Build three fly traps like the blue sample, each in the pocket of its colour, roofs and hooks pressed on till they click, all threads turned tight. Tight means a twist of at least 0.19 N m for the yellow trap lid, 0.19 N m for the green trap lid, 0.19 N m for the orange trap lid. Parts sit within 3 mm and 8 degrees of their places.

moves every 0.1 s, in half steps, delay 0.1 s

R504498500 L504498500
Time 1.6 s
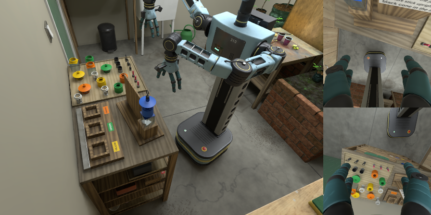C547 R487640537500600500561500421112t519434631i519566631m481566631r481434631e537591595 L516661443500600500439500579112t519566631i519434631m481434631r481566631e586621414

R504492500 L503494499
R504480500e498482499 L503480499e499482502
R503460499e498462499 L503460499e498462504
R503442499e499446497 L504442500e499446502
R504434500e499440497 L504434500e498440504
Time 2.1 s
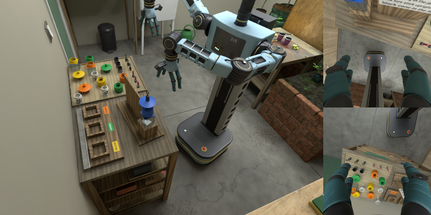C547 R487638537501600500561500421112t519434631i519566631m481566631r481434631e537589595 L516658443500600500439500579112t519566631i519434631m481434631r481566631e586619414

R504434502e499440497 L504434500e498440504
R504442502e498444499 L504444500e499444502
R502460501e496454500 L504462502e499456502
R503480499
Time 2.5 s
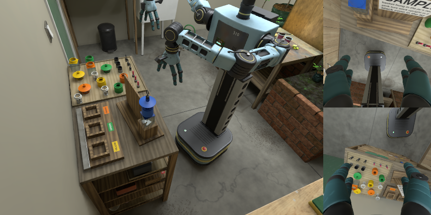C547 R488628537500600500561500421112t519434631i519566631m481566631r481434631e537580595 L516648443500600500439500579112t519566631i519434631m481434631r481566631e586609414

hold
L503496499
hold
hold
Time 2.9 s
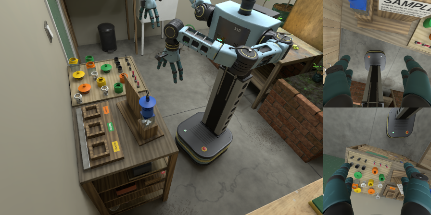C547 R487626537501600500561500421112t519434631i519566631m481566631r481434631e537576595 L516646443500600500439500579112t519566631i519434631m481434631r481566631e586606414

hold
R507510520t500502500i500498500m500498500r500502500 L524498490
R509524541t500512500i500488500m500488500r500512500 L548500479
R515542569500502500500 L579500461e559502431
R519556590t500511500i500489500m500489500r500511500 L605498450e583496415
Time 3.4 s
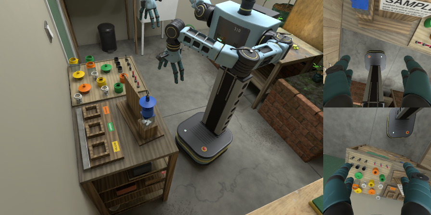C547 R488627539500600500561500421108t519438632i519562632m481562632r481438632e538578597 L519646442500600500439500579112t519566631i519434631m481434631r481566631e588606411

R523568607t500511499i500490499m500490499r500510499 L621498442e599494411
R524574614502502501500t500511500i500489500m500489500r500511500 L631498439
R523576618502504501500t500511500i500489500m500489500r500511500 L634500438
R522576619t500512500i500488500m500488500r500512500 L634500437
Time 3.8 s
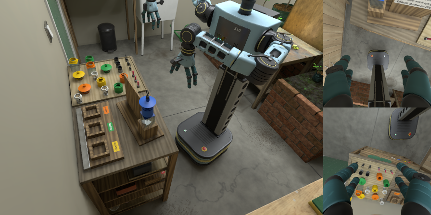C547 R490637554500600499561499420079t519454631i519548631m481548631r481452631e549580604 L535646434499600500439500579112t519566631i519434631m481434631r481566631e602606398

R521578621t500511500i500489500m500489500r500511500 L633500436
R524578620502504501500t500505500i500490500m500490500r500510500 L633500436
R524576620t500504500i500495500m500495500r500505500 L634498437
R524576620t500504499i500496499m500496499r500504499 L634500437
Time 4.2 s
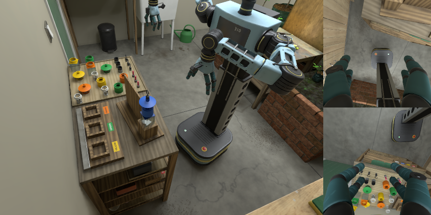C547 R493649572500600499559499419054t519466631i519536631m481536631r481464631e560580607 L555646424499600500439499579112t519566631i519434631m481434631r481566631e621608388

R523576622t500513497i500483496m500483496r500517496 L634500437
R523576622502504501500t500504499i500492499m500492499r500508499 L633500436
R523576622t500497501i500502501m500502501r500498501 L627500440
R521576621 L618500445
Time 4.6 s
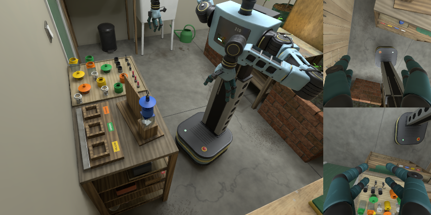C547 R496661591500600498558499419033t519475629i519524629m481524629r481476629e567581608 L575646413499600500439499579112t519566631i519434631m481434631r481566631e644609384

R520576619504502502500e506526511 L596500455
R520572614504502500500i500503500m500503500r500497500 L573498465
R518560598 L549498477
R514548577504502500500 L532500485
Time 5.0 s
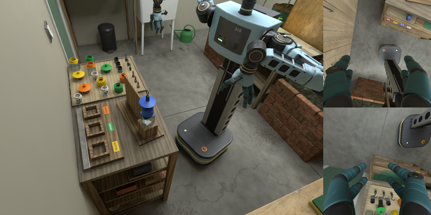C547 R499673609500600498557499418047t519468631i519531631m481531631r481469631e568585610 L591646406499600500439500579112t519566631i519434631m481434631r481566631e663610387

R508530549
hold
R504504510
hold
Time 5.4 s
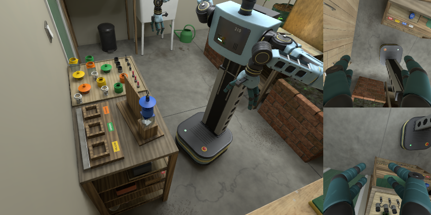C547 R501679618500600500556499417048t519468631i519532631m481532631r481468631e567587611 L595646404500600500439500579112t519566631i519434631m481434631r481566631e667610389

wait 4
R502498501 L503498499
hold
hold
B501499503
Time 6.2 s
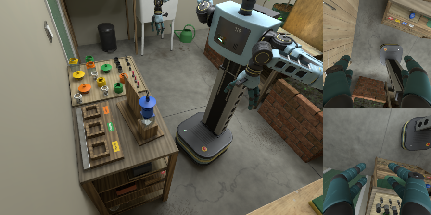C547 R501680619500600500556500417048t519468631i519532631m481532631r481468631e567587611 L595646404500600500439500579112t519566631i519434631m481434631r481566631e667610389

R503498499 B503495511
B507489523
B511484535
B514479546
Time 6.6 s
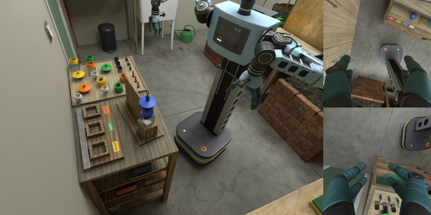C547 R493679614500600500560500420048t519468631i519532631m481532631r481468631e562587610 L597646404500600500435500576112t519566631i519434631m481434631r481566631e669610391

L496500500 B517475556
B520472565
B523469571
B524467575
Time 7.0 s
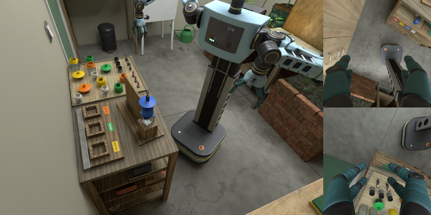C547 R464679594500600500573500432048t519468631i519532631m481532631r481468631e535587602 L603646405500600500423500564112t519566631i519434631m481434631r481566631e675610404

B525466578
B525466579
B525466577
B523468573
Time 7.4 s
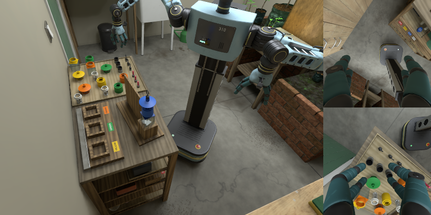C547 R431680560500600500587500450048t519468631i519532631m481532631r481468631e498587585 L610646408500600500411500545112t519566631i519434631m481434631r481566631e681610424

B521471568
B519474560
B516477551
B512482541
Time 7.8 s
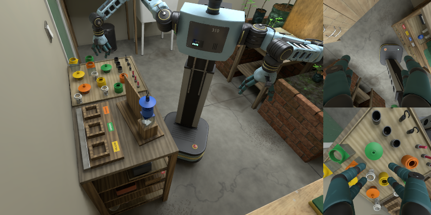C547 R410680526500600501595500468048t519468631i519532631m481532631r481468631e471587562 L615646411500600500404500527112t519566631i519434631m481434631r481566631e682610442

B509487530
B505492517
hold
hold
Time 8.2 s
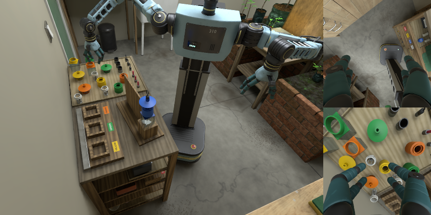C547 R404680512500600501597500475048t519468631i519532631m481532631r481468631e460587550 L617646413500600500402500519112t519566631i519434631m481434631r481566631e681610451

hold
hold
hold
R485500520
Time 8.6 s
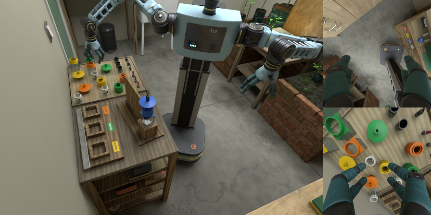C547 R404679512500600500597500475048t519468631i519532631m481532631r481468631e459587550 L617646413500600500402500519112t519566631i519434631m481434631r481566631e681610450

R472498542500502500500
R454494574
R438492598
R427494613500502500500
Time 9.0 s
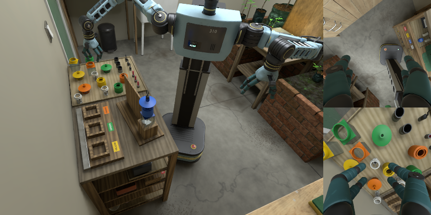C547 R400679519500600500597500474048t519468631i519532631m481532631r481468631e459588551 L617646413500600500402500519112t519566631i519434631m481434631r481566631e681610450

R423494618500504500500
R426498612e480542496
R432502602501504503500e477546493
R447506582
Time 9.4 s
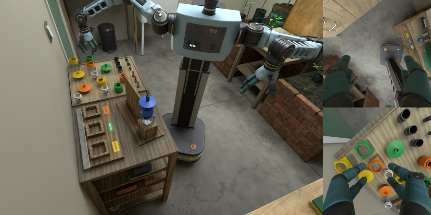C547 R388679537501600500596499473048t519468631i519532631m481532631r481468631e457593551 L617646413500600500402500519112t519566631i519434631m481434631r481566631e681610450

R461510562
R475512539
R486514523
R495516513
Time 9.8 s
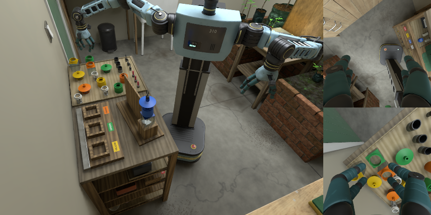C547 R381680546500600500596499472048t519468631i519532631m481532631r481468631e454600549 L617646413500600500402500519112t519566631i519434631m481434631r481566631e681610450

R498516506
hold
hold
hold
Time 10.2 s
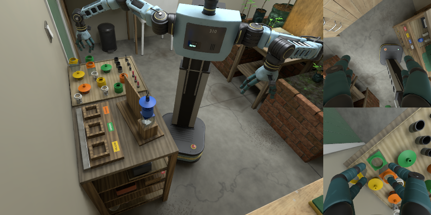C547 R381683547500600500596500472048t519468631i519532631m481532631r481468631e453601549 L617646413500600500402500519112t519566631i519434631m481434631r481566631e681610450

R502500501
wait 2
R502520501
R502542501
R502564501
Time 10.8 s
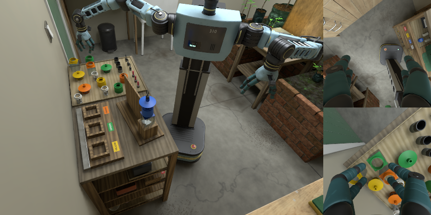C547 R381684547500600500596500472048t519468631i519532631m481532631r481468631e453602549 L617646413500600500402500519112t519566631i519434631m481434631r481566631e681610450

R502574501
R502570501
R503558499t500506500i500494500m500494500r500506500
R502538501t500503499i500495499m500495499r500505499
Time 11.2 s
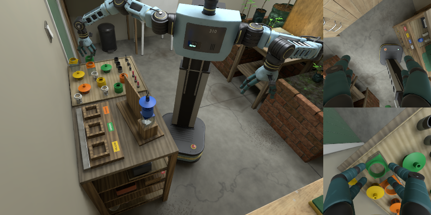C547 R381695547500600500596500472047t519468631i519532631m481532631r481468631e450607547 L617646413500600500402500519112t519566631i519434631m481434631r481566631e681610450

R502520501t500514497i500479495m500479495r500521495
R502508501t500505500i500495500m500495500r500505500
Rt500503501i500497501m500497501r500499501
Rt500507498i500488497m500489497r500513497
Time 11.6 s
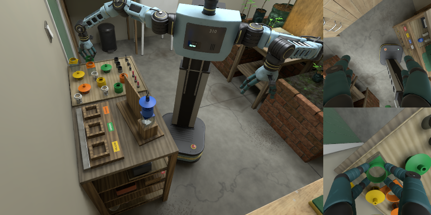C547 R381699547500600500596500472031t519476630i519523630m481523630r481476630e449610546 L617646413500600500402500519112t519566631i519434631m481434631r481566631e681610450

Rt500520492i500469486m500470486r500532486
Rt500530485i500457473m500458473r500545472
Rm500459474r500543473
Rt499526488m500460475
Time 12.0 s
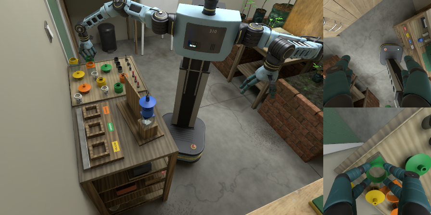C547 R381699547500600500596500472025t520480629i519521630m481520629r481480630e449610546 L617646413500600500402500519112t519566631i519434631m481434631r481566631e681610450

Rr500541474
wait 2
R502476501
R502448501
R503410497e520452519
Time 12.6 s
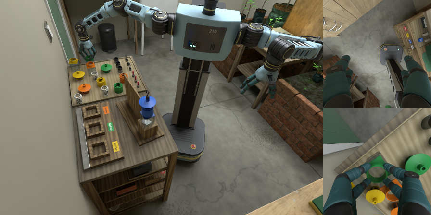C547 R381698547500600500596500472025t520480629i519520630m481520629r481480630e449609546 L617646413500600500402500519112t519566631i519434631m481434631r481566631e681610450

R505382493e528442522
R507366483e528438520
R510362472500498500500
R515382452
